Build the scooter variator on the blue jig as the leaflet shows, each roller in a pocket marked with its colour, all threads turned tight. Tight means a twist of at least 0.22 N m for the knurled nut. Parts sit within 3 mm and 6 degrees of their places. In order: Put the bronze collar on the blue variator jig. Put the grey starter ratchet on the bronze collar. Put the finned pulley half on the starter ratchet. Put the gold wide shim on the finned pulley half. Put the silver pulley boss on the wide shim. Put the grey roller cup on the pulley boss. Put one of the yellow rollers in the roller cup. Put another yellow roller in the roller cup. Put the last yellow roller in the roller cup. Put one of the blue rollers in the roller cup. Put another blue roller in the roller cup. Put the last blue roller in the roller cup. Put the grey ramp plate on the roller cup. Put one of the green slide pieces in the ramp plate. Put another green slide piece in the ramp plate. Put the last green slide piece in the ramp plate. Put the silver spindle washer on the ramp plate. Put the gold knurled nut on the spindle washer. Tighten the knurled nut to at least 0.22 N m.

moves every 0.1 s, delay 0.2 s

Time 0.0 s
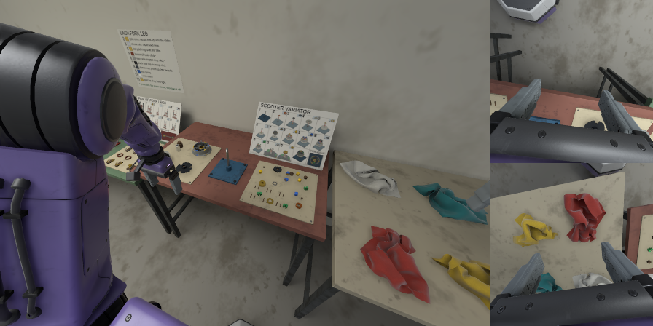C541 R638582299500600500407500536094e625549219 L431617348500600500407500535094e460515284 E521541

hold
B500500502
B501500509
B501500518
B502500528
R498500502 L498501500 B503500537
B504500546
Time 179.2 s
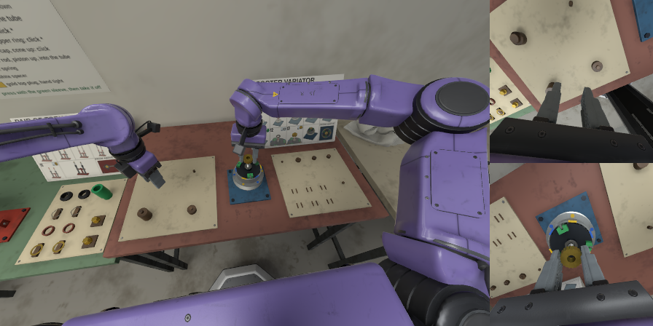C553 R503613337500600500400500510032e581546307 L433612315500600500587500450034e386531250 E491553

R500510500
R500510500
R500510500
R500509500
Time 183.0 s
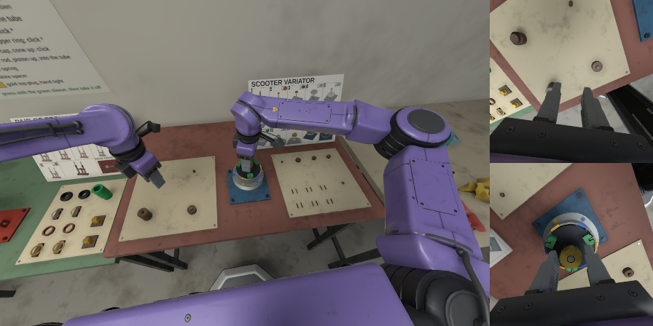C553 R503620337500600500474500404042e583562312 L433612315500600500587500450034e386531250 E491553

R500500500500456500500
R500500500500441500500
R500500500500436500500
R500500500500435500500
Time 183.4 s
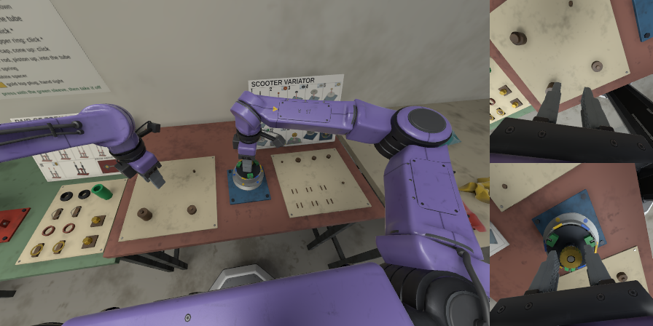C553 R503620337500600500494500400042e583561312 L433612315500600500587500450034e386531250 E491553

R500500500500434500500
R500499500500434500500e499495499
R500499500500435500500
R500499500500435500500
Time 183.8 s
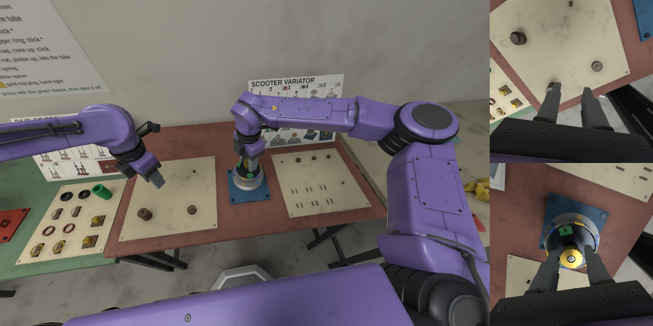C553 R503620337500600500567500426042e583558311 L433612315500600500587500450034e386531250 E491553

R500500500500435500500
R500500500500435500500
R500500500500435500500
R501500500500435500500
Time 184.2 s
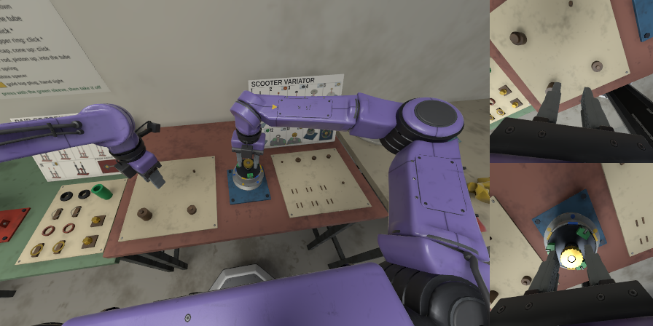C553 R503620337500600500600500495042e582556311 L433612315500600500587500450034e386531250 E491553

R501500500500435500500
R500500500500434500500
R500499500500434500500
R500499499500435500500
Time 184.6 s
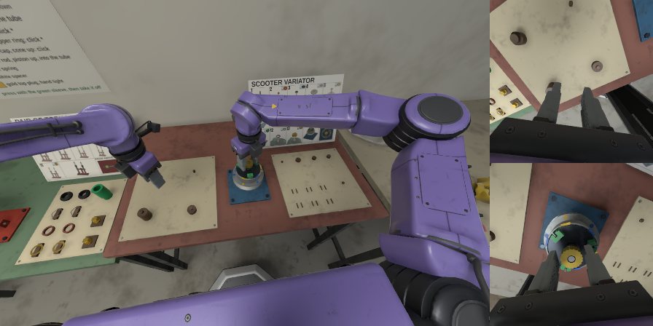C553 R503620337500600500574500568042e582554310 L433612315500600500587500450034e386531250 E491553

R500500500500435500500
R500500500500435500500
R500500500499435499500
R500500500499435499500
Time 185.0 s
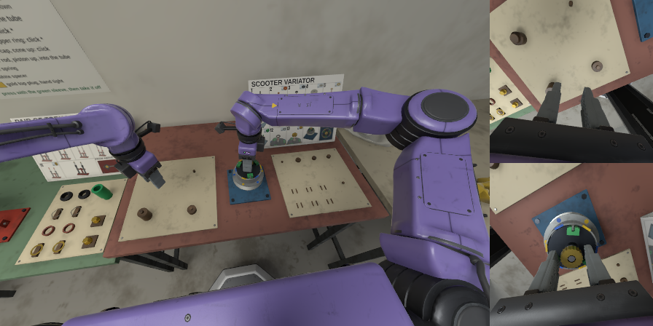C553 R503620337500600501503499600042e582552310 L433612315500600500587500450034e386531250 E491553

R500500500500435500500
R500500500500435500500
R500499500500438500500
R500500500500456500500
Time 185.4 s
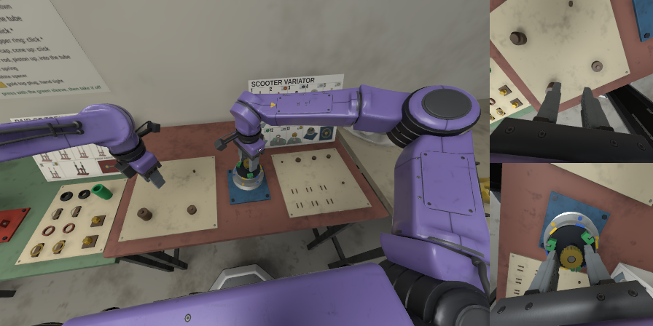C553 R503620337501600500431500572042e581550309 L433612315500600500587500450034e386531250 E491553

R500500500
hold
R500500500500500500460
R500500500500500500460
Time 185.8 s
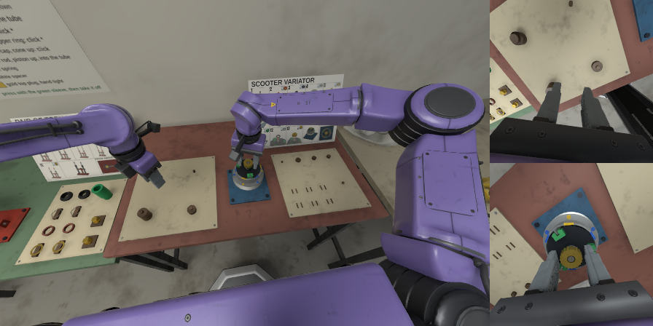C553 R503620337500600501403500523042e581549309 L433612315500600500587500450034e386531250 E491553

R500500500500500500467
hold
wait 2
R500500500500523500500
R500500500500545500500
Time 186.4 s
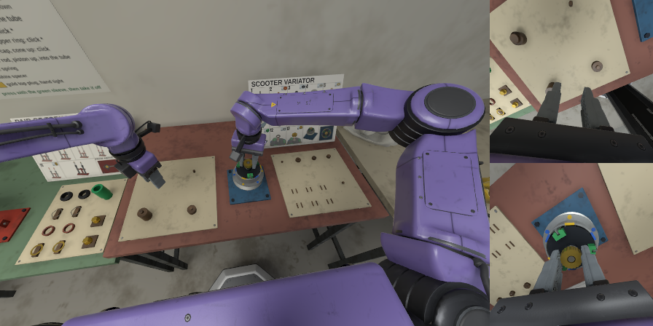C553 R503620337500600501402500522033e581549309 L433612315500600500587500450034e386531250 E491553

R500500500500563500500e501506502
R500500500500566500500
R500500500500567500500
R500500500500567500500
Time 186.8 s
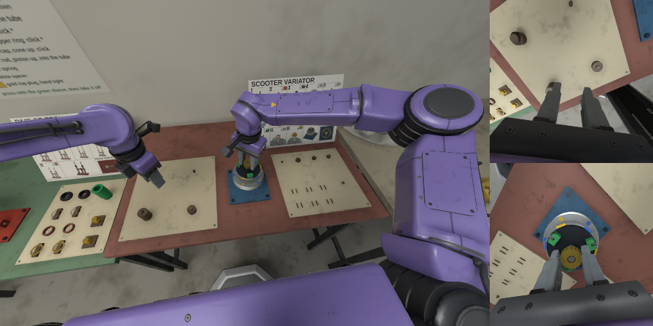C553 R503620337500600500420500560033e581550309 L433612315500600500587500450034e386531250 E491553

R500500500500567500500
R500500500500567500500
R500500500500567500500
R500500500500567500500
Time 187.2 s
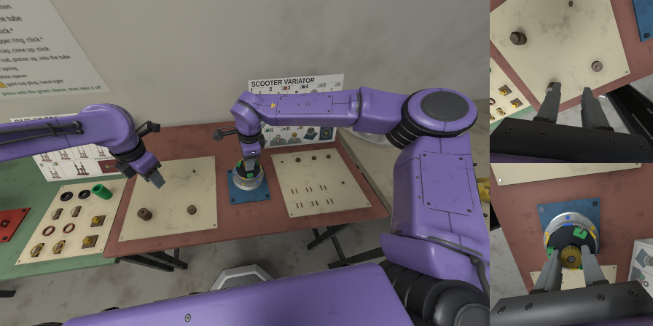C553 R503620337500600500489500599033e581551310 L433612315500600500587500450034e386531250 E491553

R500500500500567500500
R500500500500567500500e502508502
R500500500500567500500
R500500500500567500500
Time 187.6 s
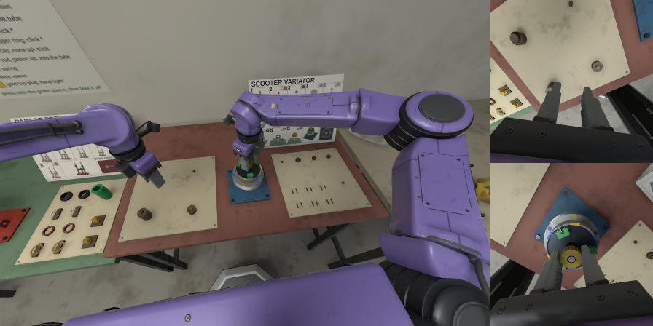C553 R503620337500600500564500577033e581553310 L433612315500600500587500450034e386531250 E491553

R500500499500567500500
R500500499500568500500
R500500499500568500500
R500500499500567500500
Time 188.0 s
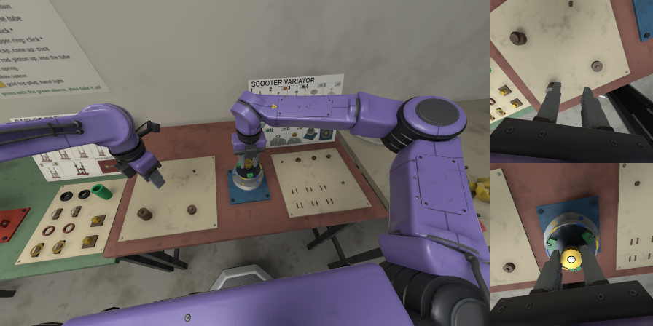C553 R503620337500600500600500506033e582556311 L433612315500600500587500450034e386531250 E491553

R500500499500567499500
R500500499500567499500
R500500499500567500500e502510502
R500500499500567500500
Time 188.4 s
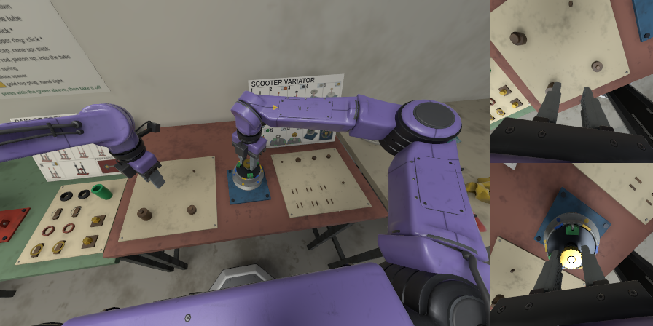C553 R503620337500600500573500431033e583558311 L433612314500600500587500450034e386531250 E491553

R500500499500567500500
R500500499500563500510
R500500500500545500509
hold
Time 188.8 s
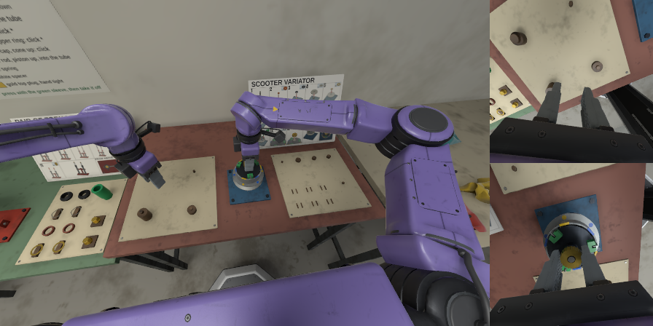C553 R503620337500600500500500400033e583561312 L433612314500600500587500450034e386531250 E491553

hold
R500500500500497500500
R500500500500478500500
R500500499500457500500
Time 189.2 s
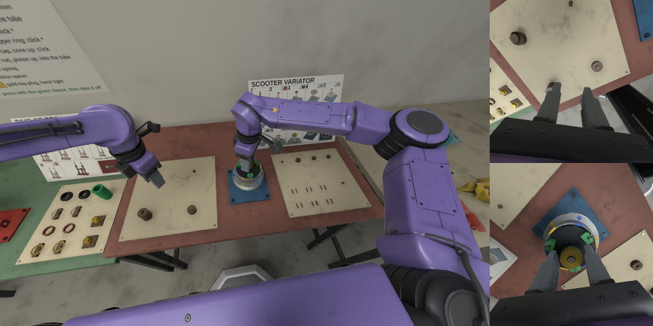C553 R503620337500600500461500408042e583563312 L433612315500600500587500450034e386532250 E491553

R500499499500441500500
R500500500500436500500
R500499500500435500500
R500500500500436500500
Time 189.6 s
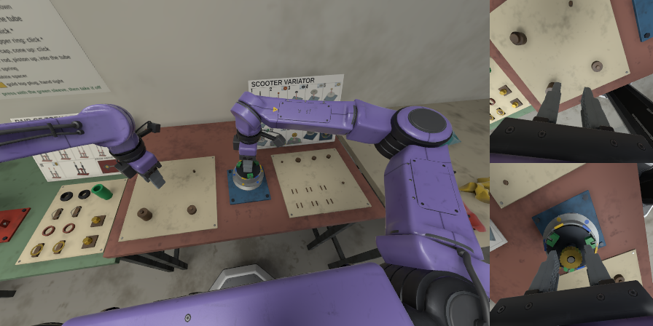C553 R503620337500600500501500400042e583561312 L433612315500600500587500450034e386531250 E491553

R500500500500436500500
R500500500500436500500
R500500500500435500500
R500499500500435500500
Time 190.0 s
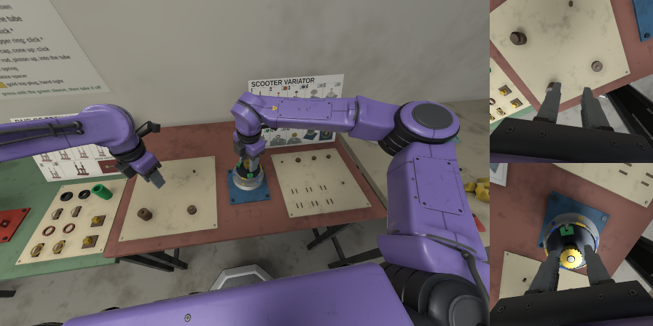C553 R503620337500600500571500430042e583558311 L433612315500600500587500450034e386531250 E491553

R500500500500435500500
R500500500500436500500
R500500500500436500500e500497499
R500500500500435500500
